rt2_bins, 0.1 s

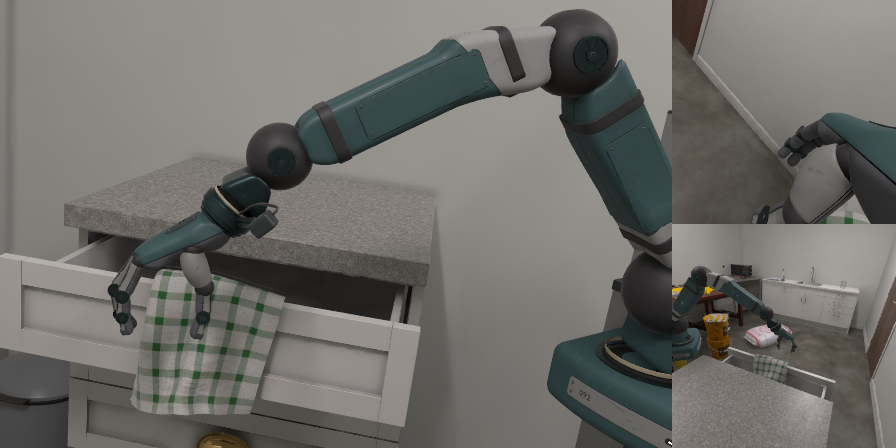R 631 -283 874, 3 5 -100, 84 -54 0, 62, tips 15 8 124, 21 86 126, 4 86 125. Camera 922 394 1200, -59 -77 -25, -80 58 12

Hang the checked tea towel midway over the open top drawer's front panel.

0 132 132 138 127 128 131 89 128 128 128 128 128 128 128 128 128
